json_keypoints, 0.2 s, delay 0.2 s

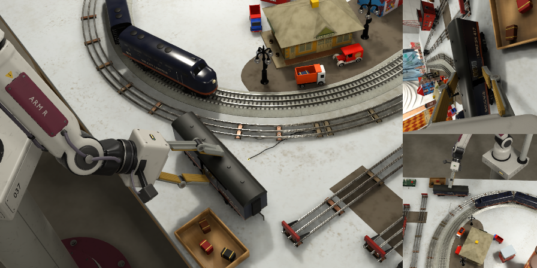R 593 -6 81, 69 39 -61, -42 -47 -78, 63. Camera 795 -628 983, -19 60 -77, 98 17 -11
{"arm": {"points": [510.5, -53.1, 153.5, 610.8, 13.5, 113.2, 576.2, -25.1, 48.5]}}

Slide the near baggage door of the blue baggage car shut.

{"arm": {"points": [524.1, -67.0, 157.6, 614.8, 8.0, 110.2, 566.6, -17.8, 48.6]}}
